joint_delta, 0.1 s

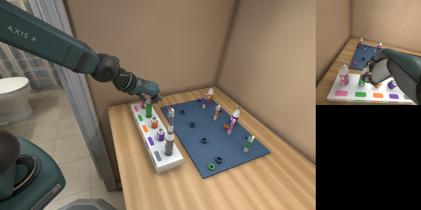R joints 28 -6 135 6 39, 478 -189 130, 40 22 -89, 52 -86 2, 18, tips 15 29 124, 22 62 126, 4 62 125. Torso joints 516. Base. Camera 53 -459 485, 70 38 -61, 49 -87 2

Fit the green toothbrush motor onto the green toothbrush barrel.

R499501500500499501t500499500i500501500m500501500 B500500500
